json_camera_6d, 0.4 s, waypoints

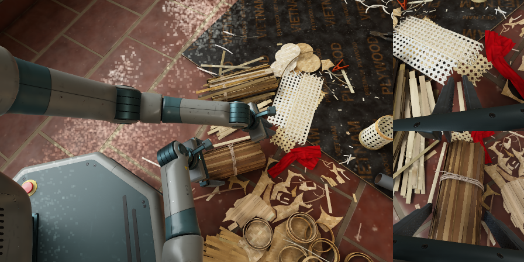R 68 123 915, 52 20 83, 26 89 -38, 128. L 283 -6 966, 61 16 77, 24 90 -38, 21. Camera 941, -8 -37 -92
{"right": {"position": [0.068, 0.123, 0.915], "rotation": [0.816, -0.411, -0.407, 0.258, 0.888, -0.380], "gripper": 0.128}, "left": {"position": [0.283, -0.006, 0.966], "rotation": [0.754, -0.412, -0.511, 0.235, 0.896, -0.376], "gripper": 0.021}}

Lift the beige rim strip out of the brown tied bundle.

{"right": {"position": [0.062, 0.093, 0.829], "rotation": [0.815, -0.411, -0.408, 0.258, 0.888, -0.380], "gripper": 0.128}, "left": {"position": [0.276, -0.047, 0.892], "rotation": [0.755, -0.412, -0.510, 0.235, 0.896, -0.376], "gripper": 0.063}}
